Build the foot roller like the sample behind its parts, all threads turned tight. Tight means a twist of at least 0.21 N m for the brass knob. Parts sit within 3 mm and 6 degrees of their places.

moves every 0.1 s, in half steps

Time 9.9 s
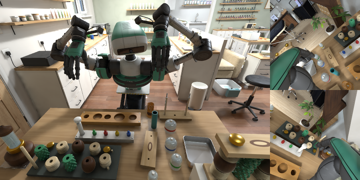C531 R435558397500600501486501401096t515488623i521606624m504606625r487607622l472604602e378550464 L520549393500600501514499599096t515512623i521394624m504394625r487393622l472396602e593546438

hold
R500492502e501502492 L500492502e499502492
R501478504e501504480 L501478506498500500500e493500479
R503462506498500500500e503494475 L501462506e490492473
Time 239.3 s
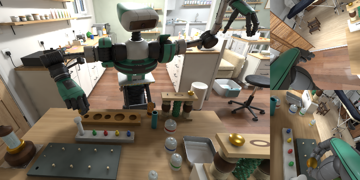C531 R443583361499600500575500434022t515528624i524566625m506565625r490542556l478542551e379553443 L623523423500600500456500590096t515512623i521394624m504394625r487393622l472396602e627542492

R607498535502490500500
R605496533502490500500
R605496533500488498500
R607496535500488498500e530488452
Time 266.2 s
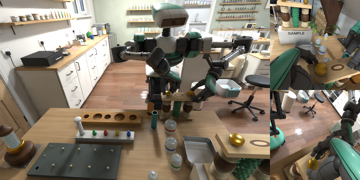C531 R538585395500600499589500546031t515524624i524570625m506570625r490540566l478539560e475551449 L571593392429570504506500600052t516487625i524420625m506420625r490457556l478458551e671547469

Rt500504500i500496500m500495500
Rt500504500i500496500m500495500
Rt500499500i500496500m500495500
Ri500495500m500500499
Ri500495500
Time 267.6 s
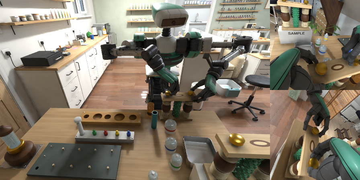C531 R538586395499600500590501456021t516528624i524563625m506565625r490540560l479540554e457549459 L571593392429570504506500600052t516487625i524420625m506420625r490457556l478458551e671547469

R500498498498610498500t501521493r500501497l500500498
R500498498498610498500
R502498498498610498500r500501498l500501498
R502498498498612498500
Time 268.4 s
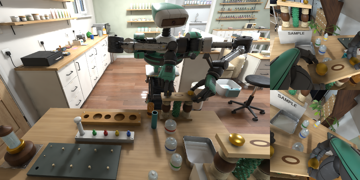C531 R538587394500600501457501410021t515528624i524562625m505564625r490542556l478542551e472539452 L571593392429571504506500600052t516488625i524420625m506420625r490457556l478458551e671547469

R501500504500610500500
R501502504500610500500
R501504504502610500500
R501504504500590500500
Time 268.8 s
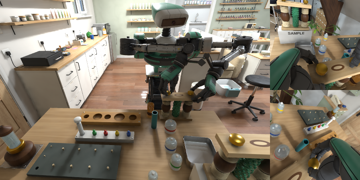C531 R538587394500600500406500466020t515528624i524562625m505564625r490542556l478542551e490540446 L571593392429571504506500600052t516488625i524420625m506420625r490457556l478458551e671547469

R502502504500550500500 Lm499515497
hold
R500502502
hold
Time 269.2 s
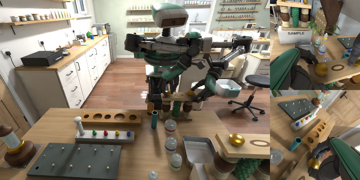C531 R538587394500600500401500488020t515528624i524562625m505564625r490542556l478542551e496536446 L571593392429571504506500600052t516488625i524420625m506420625r490457556l478458551e671547469

Rt501512497i499495499m500493498r500501500e498490502
Rt500501500i500499500m500499500r500501500
Rt500499500i500501500m500501500r500499500e501486506
Rt500499500i500501500m500501500r500499500
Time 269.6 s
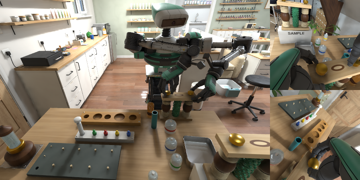C531 R538587394500600501401500487023t515527624i524564625m505566625r490542556l478542551e496534447 L571593392429570504506500600052t516488625i524420625m506420626r490457556l478458551e671548469

R502500500500480500500t500498500i500502500m500502500e492468513
R502498500500440500500t500498500i500502500m500502500e462456521
R500496498500406500500t500494500i500508500m500507500r500499502l500500502
R500496498500392500500i499507500r500499506l500499503e415474527
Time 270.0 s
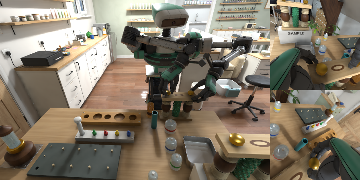C531 R538587394500600501412500453030t515524624i524568625m505569625r490541557l478542551e490528450 L571593392429570504506500600052t516488625i524420625m506420626r490457556l478458551e671548469

R500498500500390500500m501504500r500499505l501498506
R500496500500390500500l500499503
R500498500500390500500r500500502l501498503
R498498500500390500500r500500502l501499503
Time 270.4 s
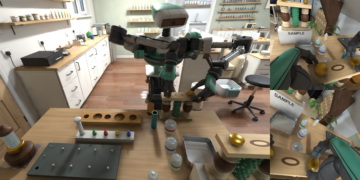C531 R539587394500600501462501408038t515520624i524573625m506573625r490540562l478540556e471528456 L571593392429570504506500600052t516488625i524420625m506420626r490457556l478458551e671548469

R498498500500390500500r500500502l501499504
R498498500500392500500r500500502l500500502
R498498500502394500500r500500502l500500501
R498498498502396500500r500500502e469540508
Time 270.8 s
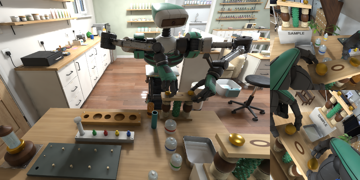C531 R539587395498600501546501411038t515520624i524573625m506573625r490540565l479539559e457536462 L571593392429571504506500600052t516488625i524420625m506420626r490457556l478458551e671548469

R500498498502398500500
R500500500502398498500e504562481
R498500500502396498500
R498502500502394500500
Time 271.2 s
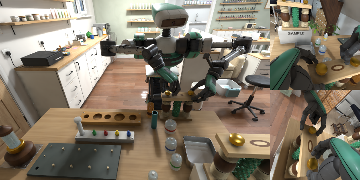C531 R538586395499600500593501464038t515520624i524573625m506573625r490540566l479539559e457547459 L571593392429570504506500600052t516488625i524420625m506420626r490457556l478458551e671548469

R500498502502390500500
R502500504502388500500
R501500504502398500500e589504456
R500500502500436500500
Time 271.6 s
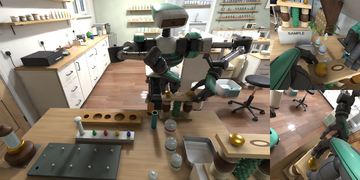C531 R538586395500600500593500537038t515520624i524573625m506573625r490540566l479539559e472552450 L571593392429571504506500600052t516488625i524420625m506420626r490457556l478458551e671548469

hold
R498500502
hold
hold
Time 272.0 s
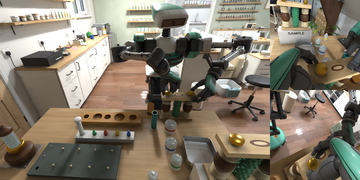C531 R538586395500600499588500547038t515520624i524573625m506573625r490540566l479539559e475551449 L571593392429571504506500600052t516488625i524420625m506420626r490457556l478458551e671548469

Rt500503500i500497500m500496500
Rt500504500i500496500m500495500
R498498500t500504500i500496500m500495500
Rt500504500i500496500m500495500
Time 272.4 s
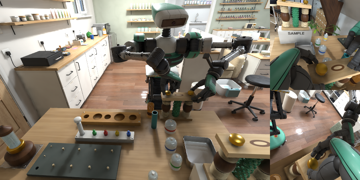C531 R538586395500600499588501547031t515524624i524569625m506569625r490540566l479539559e475551449 L571593392429570504506500600052t516488625i524420625m506420626r490457556l478458551e671548469

Ri500496500m500495500
R500500500502500500500t500503500i500496500m500495500
Rt500498500i500496500m500499499
Ri500495500m500500499
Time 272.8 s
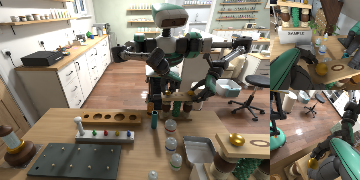C531 R538586395500600500588500547027t515524624i524565625m506566626r490540566l479539559e475551448 L571593392429570504506500600052t516488625i524420625m506420626r490457556l478458551e671548469

R500502500t500506499i500498499m500496498
Rt501516497i499494498m500491497r500500498l500501498
R500502500500510500500t501518496i499493498m499490497r500500497l501500497
R500502500498548500500i499493498l501501497
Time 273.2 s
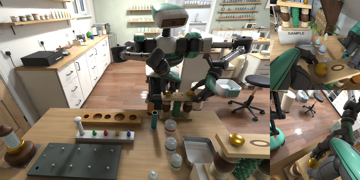C531 R538586395500600500591500542022t515526624i524564625m506564625r490540564l479539557e475551449 L571593392429570504506500600052t516488625i524420625m506420626r490457556l478458551e671548469

R500502498498586500500i499492498m499491497r500500497l501501497
R500500498498606500500t502518495m500491497r500500497
R499498496498610500500t502520494i498491497m500490496l500500498 Li498516497m500515496
R499500496498610498500t503522493i498490496m500488495r500500497l500500498
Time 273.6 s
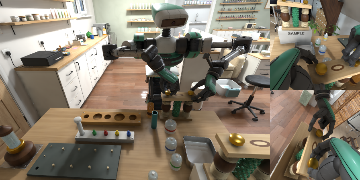C531 R538586395498600500598502480022t515527624i524563625m506564625r490540561l479540555e460550457 L571593392429570504506500600052t516487625i524420625m506420626r490457556l478458551e671548469

R499500496498610498500t503523493i498489496l500500498
R500498498500610498500r500501497l500501498
R502498498500610498500l500501498
R502498498498612498500
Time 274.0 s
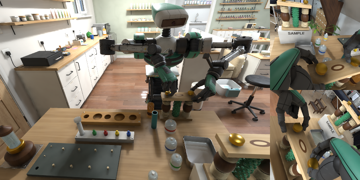C531 R539587395500600501548501412021t515527624i524563624m506563625r490541557l478541552e455544461 L571593392429571504506500600052t516488625i523421625m506421625r490457556l478458551e671548469

R502498498498612500500i498490497r500501499l500501499
R502498498498612500500
R503498496500610500500
R502500498500610500500r499501499
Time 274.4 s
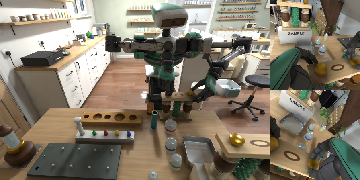C531 R538587394501600501473501404021t514527624i524563625m506563625r490542557l478542551e466538455 L571593392429571504506500600052t516488625i523421625m506421625r490457556l478458551e671548469

R502500500500612500500
R502502502500612500500
R502502502500612500500
R502504504502610500500
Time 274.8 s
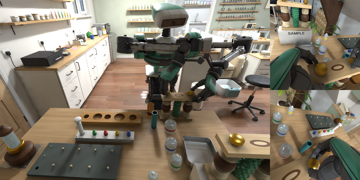C531 R538587394501600499413500451021t514527624i524563625m506564625r490542556l478542551e484539448 L571593392429571504506500600052t516488625i523421625m506421625r490457556l478458551e671548469

R502504504502600502500
R502504504502564502500
hold
hold
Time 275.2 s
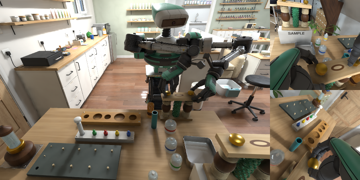C531 R538587394500600499401500487021t514527624i524563625m506564625r490542556l478542551e495536446 L571593392429570504506500600052t516488625i523421625m506421625r490457556l478458551e671548469

hold
R500500500500500500500
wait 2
Lt500470494
Rt504519494i499492498m499490496r500501500
R502502502502500500500t501507498i499497499m500496498
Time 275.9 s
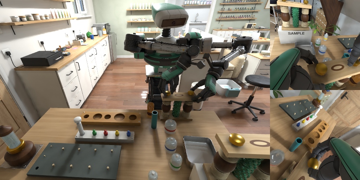C531 R538587394500600499401500486021t514527624i524563625m506564625r490542556l478542551e495536446 L571593392429571504506500600052t516488625i523421625m506421625r490457556l478458551e671548469

R502502502504500499500t500499500i500501500m500501500r500499500e506492501
R502504502i500501500r500499500e506488501
R502502502502494500500t500498500i500501500m500502500e503482506
R504500499502460500500t500498500i500502500m500502500e480460517
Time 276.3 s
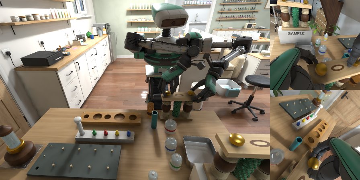C531 R538587394500600501401500485025t514525624i524566625m506566625r490542556l478542551e496534447 L571593392429570504506500600052t515488625i523421625m506421625r490457556l478458551e671548469

R502496498500420500500t500495500i500505500m500506500r500500501l500500501e453448524
R500496500500398500500t500495500i500507500m500508500r500500503l500498504
R500498502500392500500r500499503l500499503
R500496500502390500500t501499500i500503500m500502500r500499507l501498505
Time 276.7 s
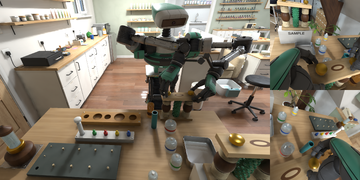C531 R539587394500600501429501429038t514520624i524573625m506574625r490541559l478540554e483527452 L571593392429570504506500600052t515488625i523421625m506421625r490457556l478458551e671548469

R500496500500390500500l500500503
R500496500500392500500l500500503
R500498500500392500500r500500502l500500502e416526535
R498498500500392500500r500500502
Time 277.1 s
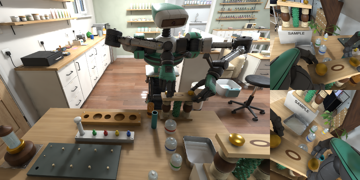C531 R539587394499600501499501400038t515520624i524573625m506573625r490541565l478540558e465531458 L571593392429570504506500600052t515488625i523421625m506421625r490457556l478458551e671548469

R498498500500392500500l501500501
R498500500502394500500l501500501
R498498500502398500500
R498498500502400500500l500499501
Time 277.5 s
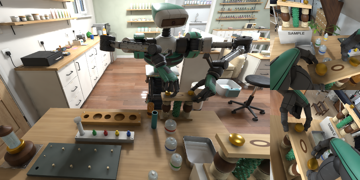C531 R539586395498600500568502426038t515520624i524573625m506573625r490541566l479540559e456540462 L571593392429571504506500600052t515488625i523421625m506421625r490457556l478458551e671547469

R498500500502398498500e512542480
R498500500502394498500
R500500502502392500500
R501498504502390500500
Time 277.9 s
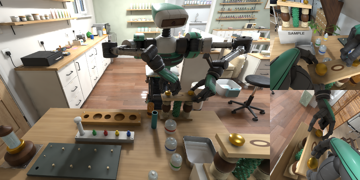C531 R538586395499600499598501481038t515520624i524573625m506573625r490541566l478539560e461548456 L571593392429571504506500600052t515488625i523421625m506421625r490457556l478458551e671548469

R501500504500390500500e588512450
R500500502500416500500
R500498502500458500500
hold
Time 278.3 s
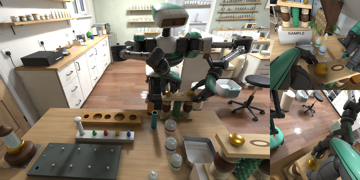C531 R539586395500600499589500546038t515521624i524573625m506573625r490541566l478539560e475550449 L571593392429570504506500600052t515488625i523421625m506421625r490457556l478458551e671547469

hold
R500500500500500502500
Rt500504500i500496500m500495500
R502498500
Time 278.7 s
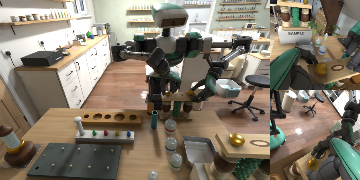C531 R539586395500600499589501546036t515521624i524573625m506572625r490541566l478539560e475550449 L571593392429571504506500600052t515488625i523421625m506421625r490457556l478458551e671547469

Rt500504500i500496500m500495500
Rt500503500i500496500m500495500
Rt500498500i500496500m500495500
Ri500496500m500495500
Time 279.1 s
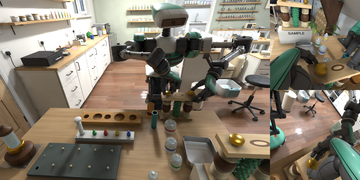C531 R539586395500600499589501546028t515524624i524568625m506566625r490541566l478539560e475550449 L571593392429571504506500600052t515488625i523421625m506421625r490457556l478458551e671547469

R500500502i500496500m500499500 Lt502470494i499515498
Ri500496500
Ri500496500
Ri500495500
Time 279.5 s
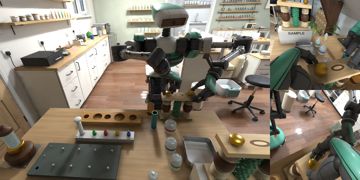C531 R539586395500600499589501546027t515522624i524563625m506565626r490541566l478539560e475550449 L571593392429571504506500600052t515488625i524420625m506421625r490457556l478458551e671547469

R498500498500528500500t500506499i499498499m500497499
R498500498500568500500t501515497i498494498m500493497r500500497l501501498
R498500498498598500500t502523494i498491496m500489495
R500498498498610500500t502522494i498489496m500488495r500500497l501501497
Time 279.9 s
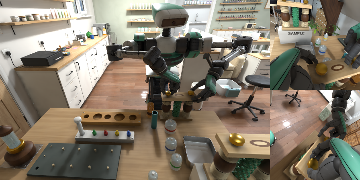C531 R539586395498600499600502509022t515526624i524562625m506564625r490541564l479540558e465550453 L571593392429570504506500600052t516488625i524420625m506421625r490457556l478458551e671547469

R500498498498612498500i498488496m499487495r500500497
R500498498498612498500t502521494l501500498
R500498498498612498500r500500497l500500498
R500498498498610498500l500500498
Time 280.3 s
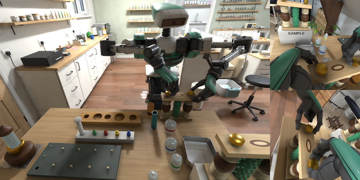C531 R539586395498600501577502436022t515526624i524561625m506564625r490541561l479540555e456544461 L571593392429570504506500600052t516488625i524420625m506421625r490457556l478458551e671547469

R500498498498610498500r500501497l500500498
R500498498498610498500
R502498500498612498500r500501497l500501498
R502498500498612498500
